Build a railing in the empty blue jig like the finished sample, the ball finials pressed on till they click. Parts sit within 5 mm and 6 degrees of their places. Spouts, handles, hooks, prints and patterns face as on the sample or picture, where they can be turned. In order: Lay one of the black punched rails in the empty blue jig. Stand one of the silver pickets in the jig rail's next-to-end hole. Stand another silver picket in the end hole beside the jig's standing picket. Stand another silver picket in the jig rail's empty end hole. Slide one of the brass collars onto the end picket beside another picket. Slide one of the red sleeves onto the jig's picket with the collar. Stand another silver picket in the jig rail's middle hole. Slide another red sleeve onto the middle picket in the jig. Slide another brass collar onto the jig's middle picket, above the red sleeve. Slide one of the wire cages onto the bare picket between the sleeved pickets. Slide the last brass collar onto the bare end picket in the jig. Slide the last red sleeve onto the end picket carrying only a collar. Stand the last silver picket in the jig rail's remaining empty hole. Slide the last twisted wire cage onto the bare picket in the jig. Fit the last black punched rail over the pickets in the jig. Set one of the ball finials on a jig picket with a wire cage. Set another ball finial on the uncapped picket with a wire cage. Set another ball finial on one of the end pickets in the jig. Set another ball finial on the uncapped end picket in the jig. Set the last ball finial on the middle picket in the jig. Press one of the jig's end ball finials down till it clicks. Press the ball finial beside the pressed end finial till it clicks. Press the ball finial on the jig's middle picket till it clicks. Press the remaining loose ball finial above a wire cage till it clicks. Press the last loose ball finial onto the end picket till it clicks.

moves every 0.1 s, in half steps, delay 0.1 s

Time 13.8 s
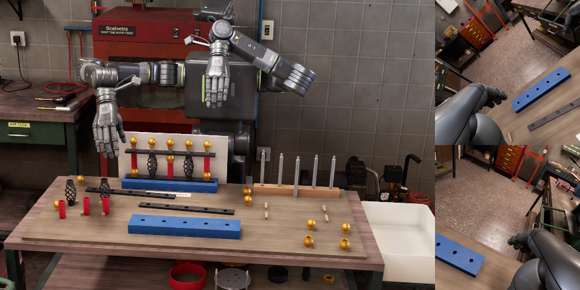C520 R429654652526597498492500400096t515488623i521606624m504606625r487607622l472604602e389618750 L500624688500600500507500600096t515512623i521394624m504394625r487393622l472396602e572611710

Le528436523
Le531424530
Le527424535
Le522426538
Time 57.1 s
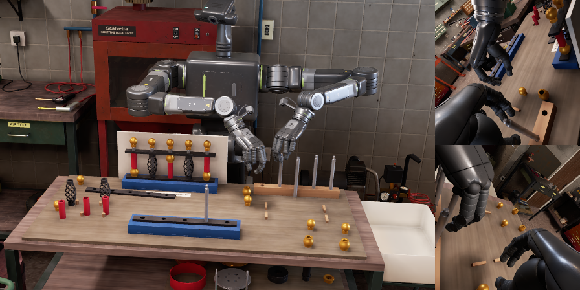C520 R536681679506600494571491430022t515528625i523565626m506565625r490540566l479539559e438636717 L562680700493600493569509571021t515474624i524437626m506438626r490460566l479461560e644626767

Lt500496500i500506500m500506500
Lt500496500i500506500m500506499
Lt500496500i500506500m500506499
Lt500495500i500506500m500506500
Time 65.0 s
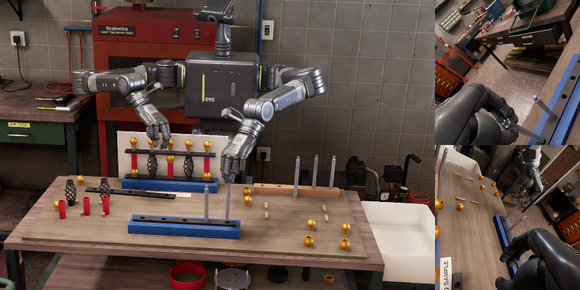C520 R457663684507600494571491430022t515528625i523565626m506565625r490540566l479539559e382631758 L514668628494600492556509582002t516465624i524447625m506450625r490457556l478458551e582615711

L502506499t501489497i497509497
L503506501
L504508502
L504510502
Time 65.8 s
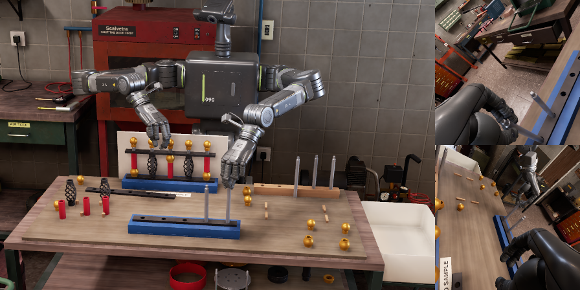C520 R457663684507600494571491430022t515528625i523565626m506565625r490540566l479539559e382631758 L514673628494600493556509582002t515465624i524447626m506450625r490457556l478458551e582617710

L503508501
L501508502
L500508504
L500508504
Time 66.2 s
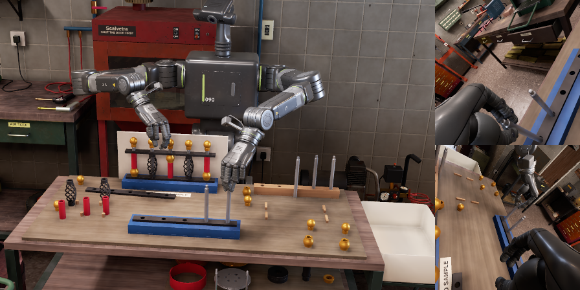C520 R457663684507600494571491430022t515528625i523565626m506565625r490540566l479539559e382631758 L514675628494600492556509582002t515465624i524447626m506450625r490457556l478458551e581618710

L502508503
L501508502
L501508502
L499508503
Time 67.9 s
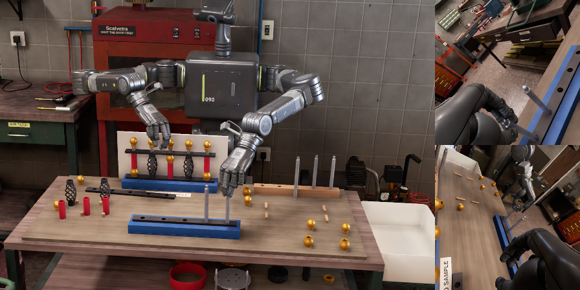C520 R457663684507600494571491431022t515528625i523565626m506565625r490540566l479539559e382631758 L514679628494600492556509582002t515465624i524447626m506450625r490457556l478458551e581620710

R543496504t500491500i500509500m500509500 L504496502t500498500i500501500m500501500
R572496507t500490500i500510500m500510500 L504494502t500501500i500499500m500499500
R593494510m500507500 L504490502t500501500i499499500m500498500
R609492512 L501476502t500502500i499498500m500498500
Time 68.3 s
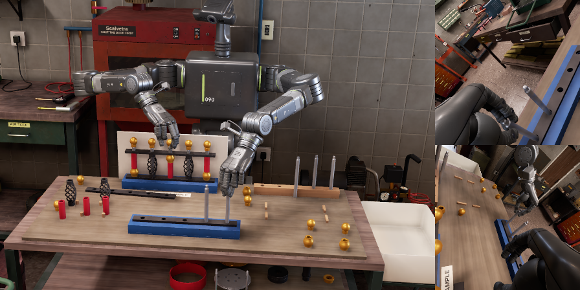C520 R468663685507600494571491430041t515519625i523575626m506575625r490540566l479539559e386630751 L514678628494600493556509582005t515467624i524445626m506448625r490457556l478458551e581620710

R616490512e557482429 L503456501t500502500i499498500m500497500
R623490513 L507434500t500507500i500491499m500491500r500501502l500501501
R623490513 L519424500500496500500t500507500i500490499m500488500r500502504l501503503
R626490513 L545424493502486503500t500504500r500501503l500502505
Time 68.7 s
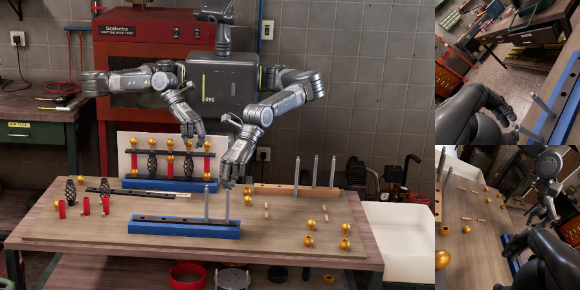C520 R491662687507600494571491431043t515518625i523576626m506576625r490540566l479539559e398627737 L515668627494600492556510583019t515473624i523438625m506440625r490458558l478460552e582616711

R622490511 L573434485503476508500t500499500r500501506
R623492513 L590448482503466512500i500499500l500500502e544474517
R623494513 L593462482503462512500r500501505l501500502e542474519
R622494514 L587474484503460512500r500500502e537480517
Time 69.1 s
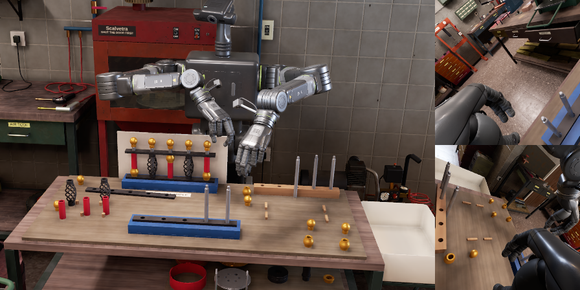C520 R514661689506600494571491430043t515518625i523576626m506576625r490540566l479539559e416625725 L530658624489599493538511592023t515472624i523434625m506435625r490460564l478461556e590610714

R621494512 L584480483505460511500r500500502l500500502e531488516
R618496511e610484465 L579486484506460513500l500500502e527494514
R621498512e614486471 L579488484506460513500e525494513
R621502512e615490480 L582492484503460512500l500500502e525498510
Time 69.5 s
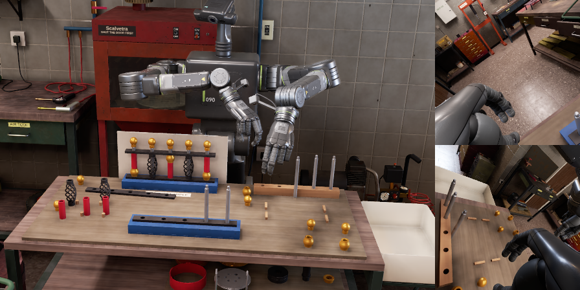C520 R537660691506600494571491430043t515518625i523576626m506576625r490540566l479539559e437622718 L545655620483598492512510599022t515472624i523434625m506435625r490460566l479461559e596608717

R619506513 L582498484503460512500e522500510
R619510513e616488496 L587504484503460512500e521504508
R614514514e612480506 L587508484505462511500e516504507
R603524511e605490510 L588518483504464510500
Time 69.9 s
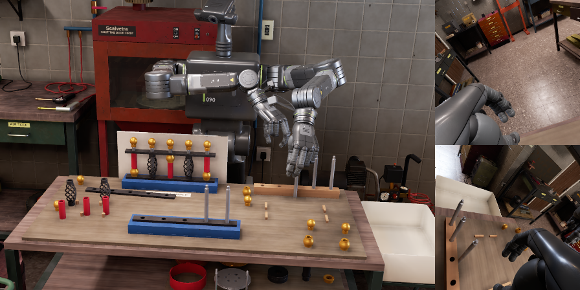C520 R560662693506600494571491430043t515518625i523576626m506576625r490540566l479539559e460620717 L562656617477597489485507599022t515472624i523434625m506435625r490460566l478461560e600608719

R588530509e587508512 L582528484503470508500
R561534507e566524508 L561536488500482504500
R534532505e538534505 L534534493
R512520504 L511522498
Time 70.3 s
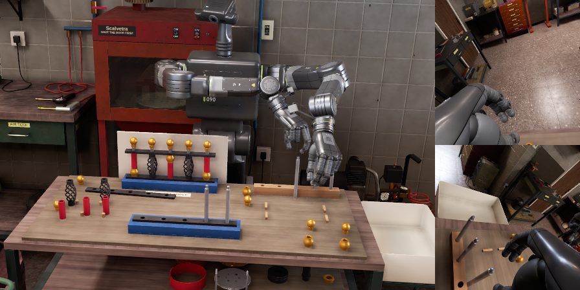C520 R574669694506600494571491430043t515518625i523576626m506576625r490540566l479539559e473623718 L574662614474596487472505596022t515472624i523434625m506435625r490460566l478461560e603612719

hold
R498498504 L498496504500500500500
hold
hold
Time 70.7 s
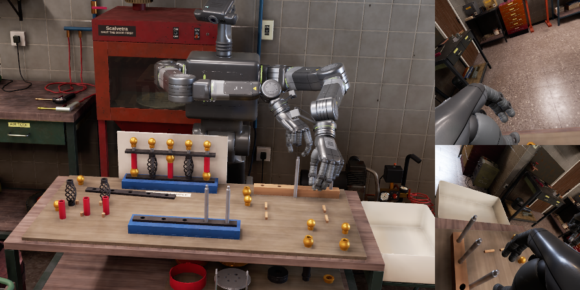C520 R574670694507600494571491430043t515518625i523576626m506576625r490540566l479539559e473624718 L575663614474596487472505596022t515472624i523434625m506435625r490460566l478461560e603613719

hold
L497498502
L492496503
hold
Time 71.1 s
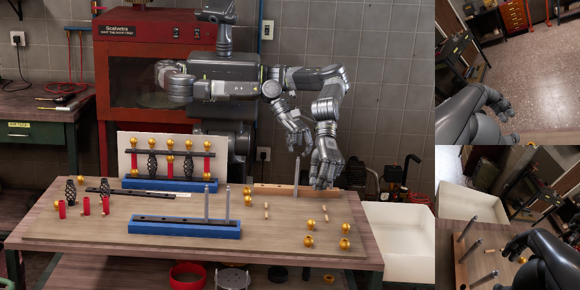C520 R574670694507600494571491430043t515518625i523576626m506576625r490540566l479539559e473624718 L575664613474596487472505596022t515472624i523434625m506435625r490460566l478461560e603613719

L493496504
hold
hold
hold
R498510501t500506500i500495500m500495500
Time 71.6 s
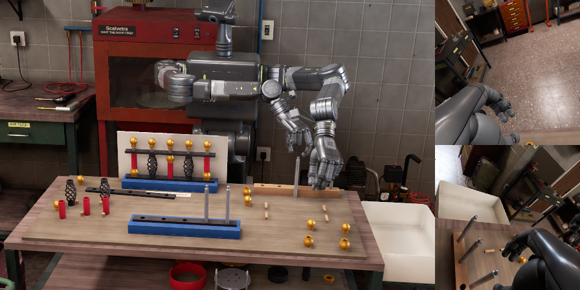C520 R574670694507600494571491430043t515518625i523576626m506576625r490540566l479539559e473624718 L574664614474596487472505596022t515472624i523434625m506435625r490460566l478461560e603613719

R497522502
R498536504t500506500i500494500m500495500
R498538504t500505500i500494500m500495500
R498536504t500505500i500494500m500495500
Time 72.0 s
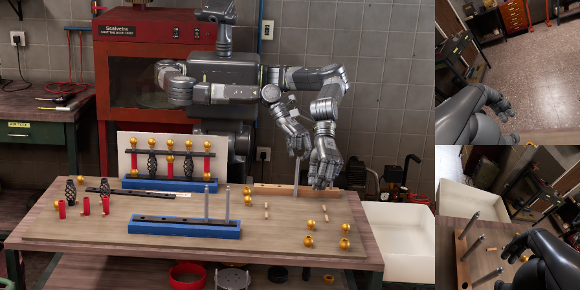C520 R574676694507600494571491430030t515525625i523569626m506570625r490540566l479539559e473628718 L574664614474596487472505596022t515472624i523434625m506435625r490460566l478461560e603613719

R498526504t500505500i500494500m500495500
R498514504t500505500i500494500m500495500
Rt500505500i500494500m500495500
R498500501t500505500i500494500m500495500
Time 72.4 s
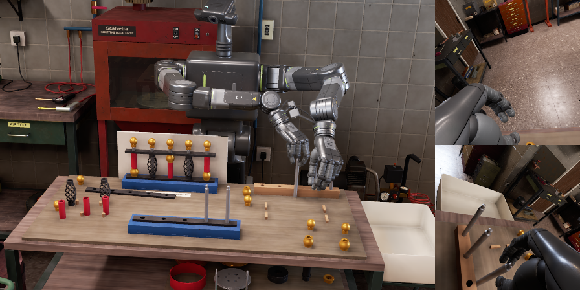C520 R574680694507600494571491431017t515531625i523561626m506563625r490540566l479539559e473630718 L574664614474596487472505596022t515472624i523434625m506435625r490460566l478461560e603613719

Rt500505500i500494500m500495500
Rt500505500i500494500m500495500
Rt500505500i500493500m500495500
Rt500501500i500498500m500494500
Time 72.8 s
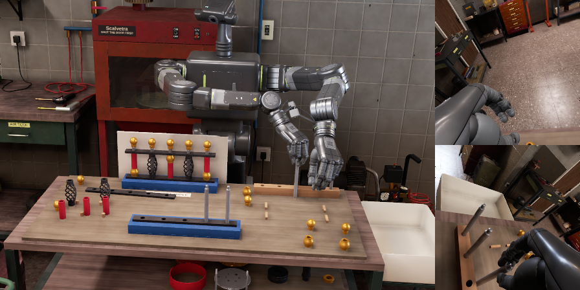C520 R574680694507600494571491430006t515535625i524556627m506557626r490540566l479539559e473630718 L574664614474596487472505596022t515472624i523434625m506435625r490460566l478461560e603613719

Ri500499499m500494500
Rt501506498i499495498m500499499
Rt501512497i499493498m500499498r500500498l500500498
Rt501513496r500500497
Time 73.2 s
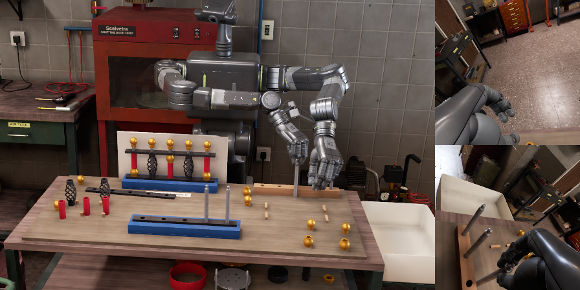C520 R574680694507600494571491430004t515536625i524554626m507556626r490540566l479539559e473630718 L574664614474596487472505596022t515472624i523434625m506435625r490460566l478461560e603613719

Rt501511497m499497498r500500497l501500497
Rt502509497i498494498m499495498r500500497
Rr500500497l501501497
hold
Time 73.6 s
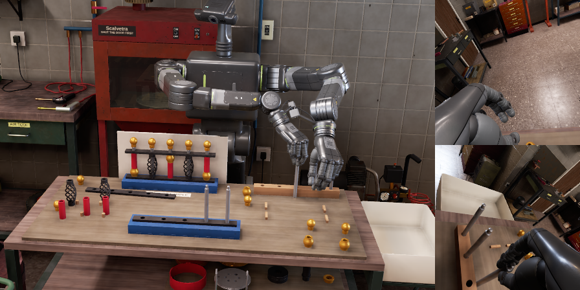C520 R574680694507600494571491430002t514537624i524553626m506556625r490540562l479539556e473630718 L574664614474596487472505596022t515472624i523434625m506435625r490460566l478461560e603613719

R495496503r500500497l500500498
Rl500500498
hold
Rr500501498
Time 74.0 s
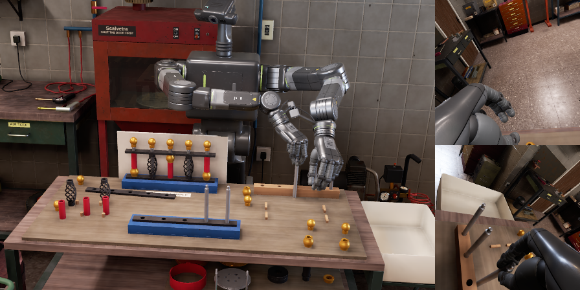C520 R574680694507600494571491431002t514537624i524553626m506556625r491540559l479540553e473630718 L574664614474596487472505596022t515472624i523434625m506435625r490460566l478461560e603613719

Rl500501499
hold
R498486504r499501499l500501499
R498470504
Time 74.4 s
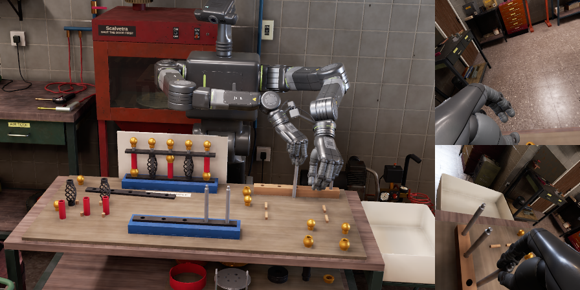C520 R574680694507600494571491430002t514537624i524553626m506556625r490541557l479541552e473630718 L574664614474596487472505596022t515472624i523434625m506435625r490460566l478461560e603613719

R497454502
R496444500i498494498r500502499l500501500
R485442495t502510497i498493497e493468500
R465448486t502511496m500495497l500501499e472470496
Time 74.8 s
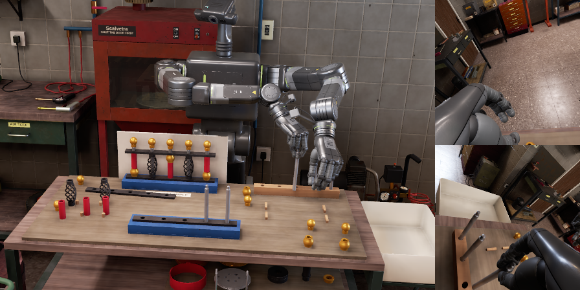C520 R573671694507600494571491430002t514537624i524553626m506556625r490543556l478542552e472625718 L574664614474596487472505596022t515472624i523434625m506435625r490460566l478461560e603613719

R439456474500502500500t502512496i498492497m500494497e447474491
R417464465500504500500
R403468457500506500500
R396472454500508500500t503512496
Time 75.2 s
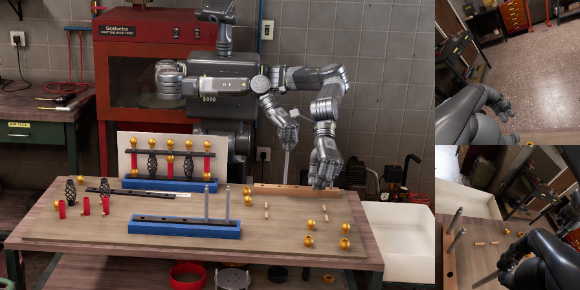C520 R559664687507600493570491429002t514537624i524553626m506555625r490543556l478542551e460622717 L574664614474596488472505596022t515472624i523434625m506435625r490460566l478461560e603613719

R392476452500508500500
R391482450500508500500e412494506
R391484450500508500500
R391484450500510500500
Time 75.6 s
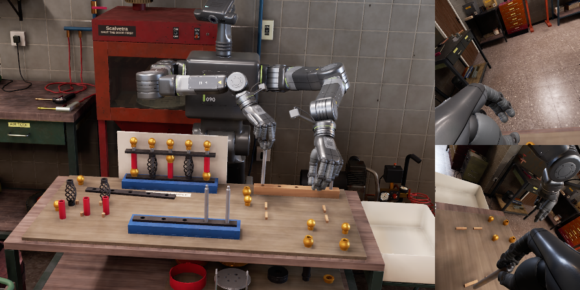C520 R539660677506600493566490425002t514537624i524553626m506555625r490543556l478542551e442621717 L574664614474596487472505596022t515472624i523434625m506435625r490460566l478461560e603613719

R389486451500510500500
R389490451501512502500
R391492450501512502500
R391492450500512500500e437506520
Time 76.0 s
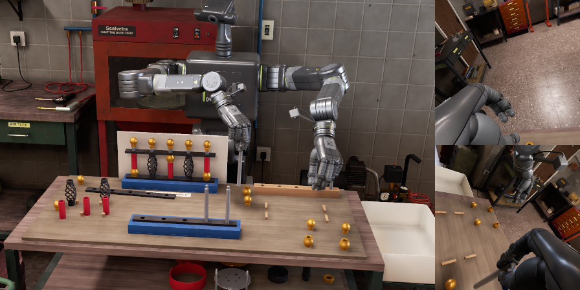C520 R519659667505600493560491421002t514537624i524553626m506555625r490543556l478542551e428622720 L574664614474596487472505596022t515472624i523434625m506435625r490460566l478461560e603613719

R388492449500510500500e435504524
R388494449500510500500e442502524
R389496451500510500500
R391498450498510501500
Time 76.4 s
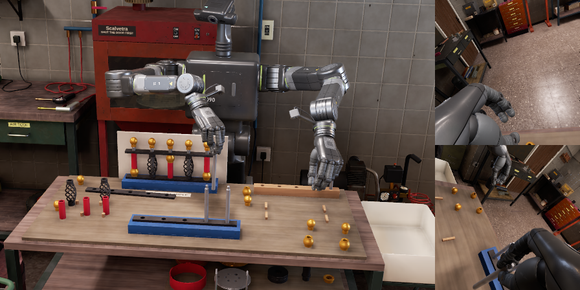C520 R498658657505600493555491417002t514537624i524553626m506555625r490543556l478542551e417623725 L574664614474596487472505596022t515472624i523434625m506435625r490460566l478461560e603613719

R389500451498510501500
R390502448500510500500
R388506449500510500500
R391508450500510500500e476508515
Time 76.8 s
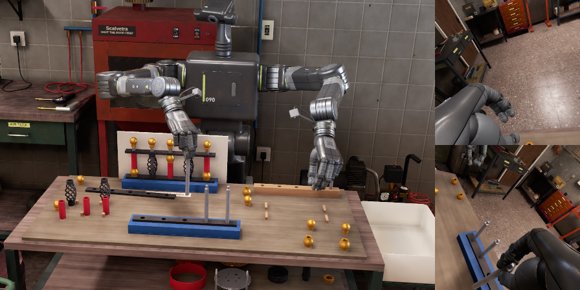C520 R477659647505600492549491413002t514537624i524553626m506555625r490543556l478542551e410626729 L574664614474596487472505596022t515472624i523434625m506435625r490460566l478461560e603613719

R391508450498508501500e483510511
R395512452498508501500e488510507
R403514457500506500500e495512503
R416522463500506500500
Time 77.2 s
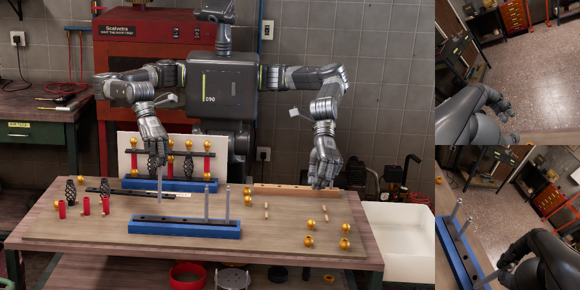C520 R457662638504600492545491411002t514537624i524553626m506555625r490543556l478542551e407628731 L574664614474596487472505596022t515472624i523434625m506435625r490460566l478461560e603613719

R435522472
R459524483
R477520493
hold
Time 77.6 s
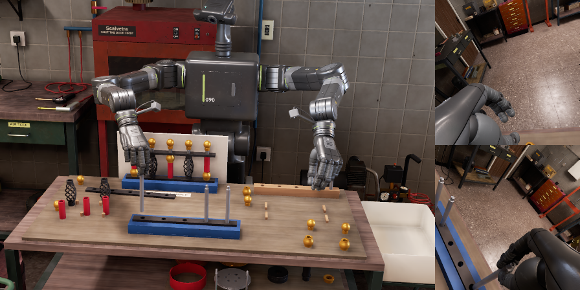C520 R447667633504600492543491410002t514537624i524553626m506555625r490543556l478542551e407631731 L574664614474596487472505596022t515472624i523434625m506435625r490460566l478461560e603613719

R498500501
R501496502
hold
R502496503
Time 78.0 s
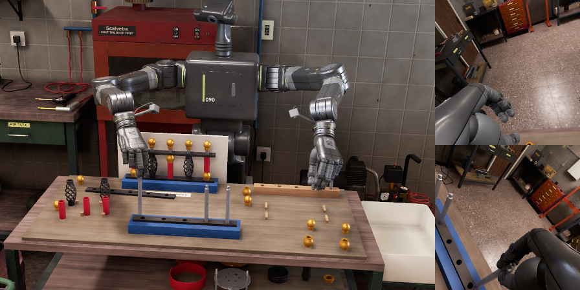C520 R447667633504600492543491410002t514537624i524553626m506555625r490543556l478542551e407631731 L574663614474596487472505596022t515472624i523434625m506435625r490460566l478461560e603613719

R509500506
R512502509
R510502508
hold
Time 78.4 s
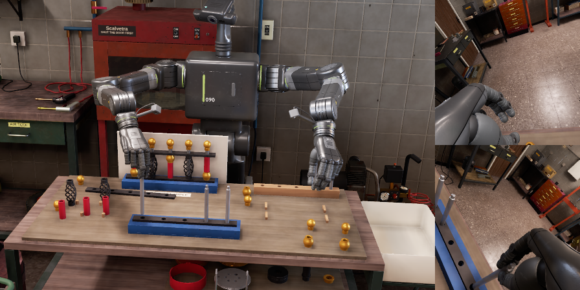C520 R449668634504600492543491410002t514537624i524553626m506555625r490543556l478542551e406631731 L574664614474596487472505596022t515472624i523434625m506435625r490460566l478461560e603613719

hold
hold
hold
R502498503
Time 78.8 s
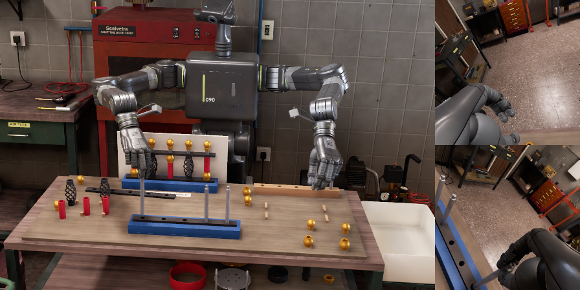C520 R449668634504600492543491410002t514537624i524553626m506555625r490543556l478542551e406631731 L574664614474596487472505596022t515472624i523434625m506435625r490460566l478461560e603613719

hold
hold
hold
hold
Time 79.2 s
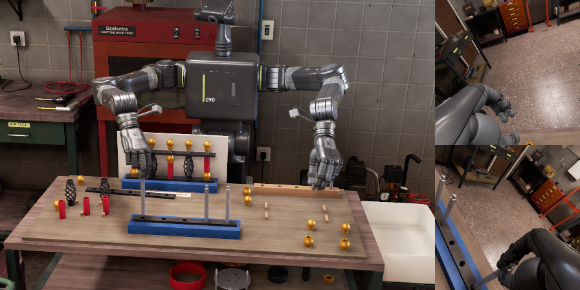C520 R449668634504600492543491410002t514537624i524553626m506555625r490543556l478542551e406631731 L574664614474596487472505596022t515472624i523434625m506435625r490460566l478461560e603613719

R501500502
R501506502
R501508502
R499508503
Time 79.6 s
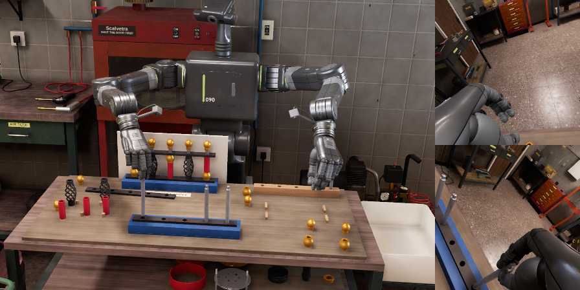C520 R449670634504600492543491410002t514537624i524553626m506555625r490543556l478542551e407632731 L574664614474596487472505596022t515472624i523434625m506435625r490460566l478461560e603613719

R499508503
R499508503
R499508503
R499508503
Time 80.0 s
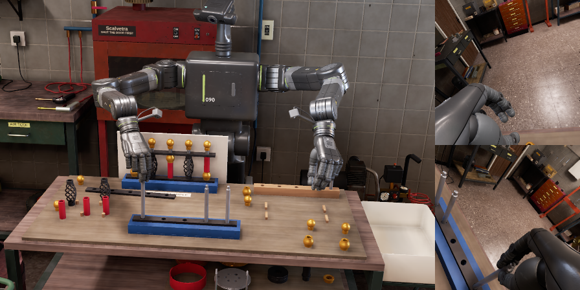C520 R449671634504600492543491410002t514537624i524553626m506555625r490543556l478542551e406633731 L574664614474596487472505596022t515472624i523434625m506435625r490460566l478461560e603613719

R499510503
R499508503
R499508503
R499508503
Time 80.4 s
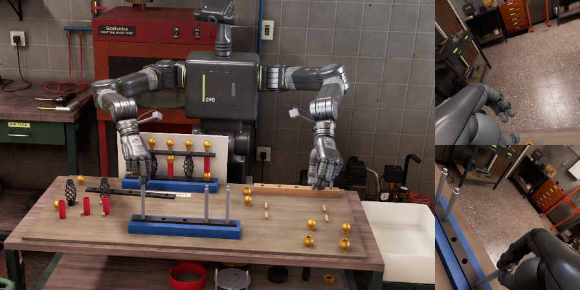C520 R449674634504600492543491410002t514537624i524553626m506555625r490543556l478542551e406634731 L574664614474596487472505596022t515472624i523434625m506435625r490460566l478461560e603613719

R499508503
R499508503
R499506503
R499508503
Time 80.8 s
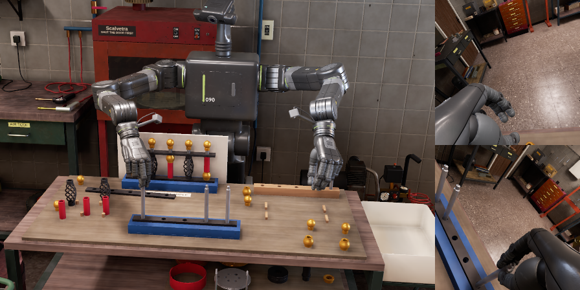C520 R449676634504600492543491410002t514537624i524553626m506555625r490543556l478542551e406635731 L574664614474596487472505596022t515472624i523434625m506435625r490460566l478461560e603613719

R499508503
R499508503
R499506503
R498506504
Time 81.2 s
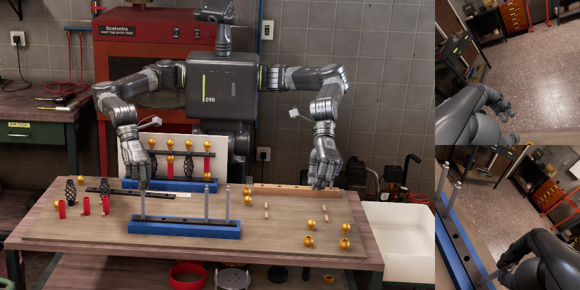C520 R449678634504600492543491410002t514537624i524553626m506555625r490543556l478542551e406636731 L574664614474596487472505596022t515472624i523434625m506435625r490460566l478461560e603613719

R499504503
R499500503
hold
hold
Rt502506499i499496499m500497499 L516502499500496500500t500505500i500495500m500494500
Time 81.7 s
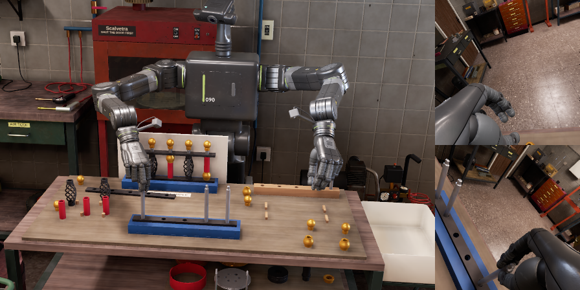C520 R449679634504600492543491410002t514537624i524553626m506555625r490543556l478542551e406637731 L574664614474596487472505596022t515472624i523434625m506435625r490460566l478461560e603613719

R499494503t500501500i500499500m500499500 L533510496499492503500t500511500i500489500m500488500
Rt500499500i500501500m500501500 L551528492499486506500t500516500i500485500m500484500
R501490502t500499500i500502500m500502500 L564544489495482508500t500514500i500487500m500486500
R501478502t500498499i499502499m500502499 L571564489494476509500i500492500
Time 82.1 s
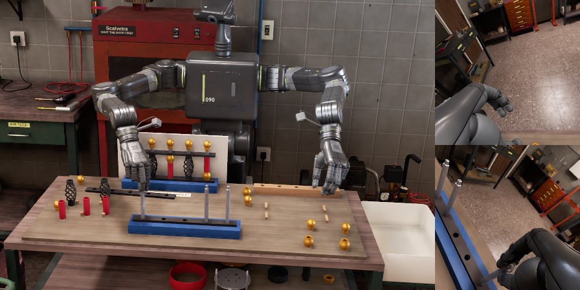C520 R449678634504600492543491410006t514535625i525554626m506557626r490543556l478542551e406637731 L582668612473595485464505593052t515487625i523419625m506419626r490460566l478461560e605617719

R501460502t500498499i499503499m500503499e503480498 L575574488493470511500
R499442506t500492499i499511499m500508499r500498503l500498503e500468500 L570586492494468513500
R492436510t501487500i500516500m500513500r500499503l500499503 L563588491493468511500
R474444519500502500500t501484501i500518500m500517501r500498506l501498506 L548586494495474508500
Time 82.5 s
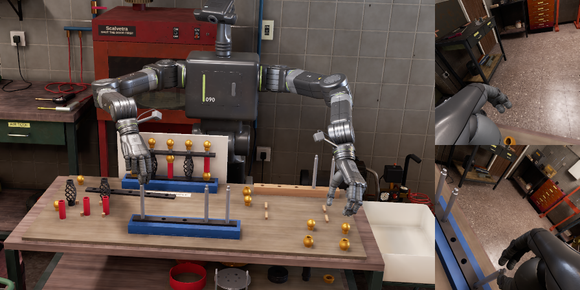C520 R449669634504600491543491410022t514528624i524564625m506565624r490542558l478541553e406632731 L595684609469592475446505584060t515491624i523416625m506416625r490460566l478461560e607625719

R455464530502506499500t501487501i500514500m500513501r500500504l500499504 L535576495496482505500
R435494543503514501500r500500504l500500503 L518560498498490504500
R424518552503522501500t500497500r500500502l500500502 L508544502
R417542556503528501500r500500502 L499522503
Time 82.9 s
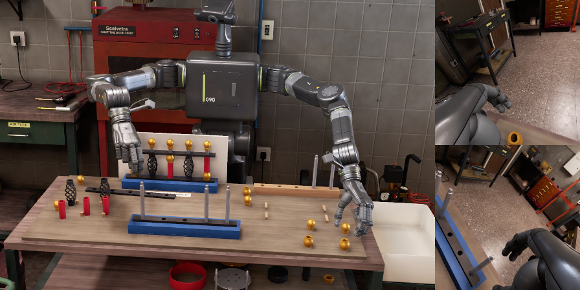C520 R438667641503600492536492407048t515516625i524578625m506578625r490541563l478540557e397631738 L600697608469591471439504579060t515491624i523416625m506416625r490460566l478461560e605633718

R419556555503530501500r500500502 L499506503
R422566553503530501500l501500501e452518558
R427568550503528501500r500499501e458512554
R438566544503522501500r500499501 Le494496499
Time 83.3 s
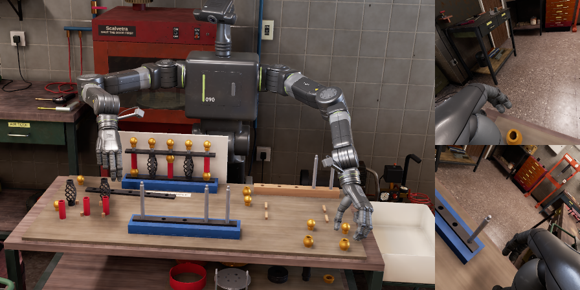C520 R423678650501600493517493402048t515515625i524578625m506578625r490541565l479540559e387634750 L600698608469591471439504579060t515491624i523416625m506416625r490460566l478461560e604635717

R448562537503516501500l500499501
R466550526
R481540514
R493522507
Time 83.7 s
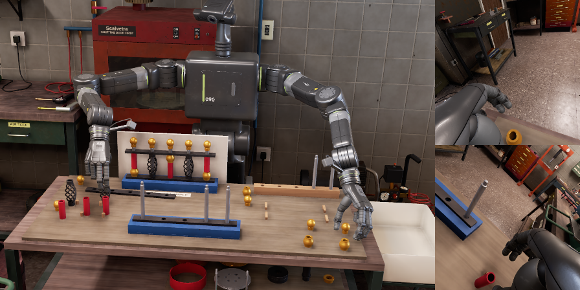C520 R415689656501600495510494401048t515515625i524578625m506578625r490540566l478539560e384637756 L600698608469591471439505579060t515491624i523416625m506416625r490460566l478461560e604634717

hold
hold
hold
hold
hold
